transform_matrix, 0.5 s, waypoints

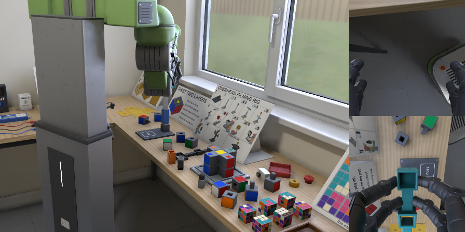R 572 96 284, 0 0 -100, -91 42 0, 22, tips 18 -18 145, 18 20 145, -18 14 146, -18 -13 146. L 314 307 43, 29 -8 -96, -49 -87 -8, 126, tips 18 74 147, 18 -74 147, -18 -74 147, -18 74 147. Base. Camera -837 -938 680, 78 55 -31, 59 -81 3
right matrix: -0.423 -0.906 0.004 0.572 -0.906 0.423 0.003 0.096 -0.004 -0.003 -1.000 0.284; gripper: 0.022; thumb: 0.018 -0.018 0.145; index: 0.018 0.020 0.145; middle: -0.018 0.014 0.146; ring: -0.018 -0.013 0.146
left matrix: 0.821 -0.493 0.287 0.314 -0.494 -0.866 -0.076 0.307 0.286 -0.080 -0.955 0.043; gripper: 0.126; thumb: 0.018 0.074 0.147; index: 0.018 -0.074 0.147; middle: -0.018 -0.074 0.147; ring: -0.018 0.074 0.147
base: 0.000 0.000 0.000

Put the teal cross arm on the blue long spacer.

right matrix: -0.407 -0.913 0.017 0.573 -0.913 0.407 -0.001 0.094 -0.006 -0.016 -1.000 0.206; gripper: 0.007; thumb: 0.018 0.012 0.129; index: 0.018 -0.023 0.119; middle: -0.018 -0.028 0.117; ring: -0.018 0.027 0.120
left matrix: 0.821 -0.494 0.286 0.314 -0.495 -0.866 -0.074 0.307 0.284 -0.081 -0.955 0.044
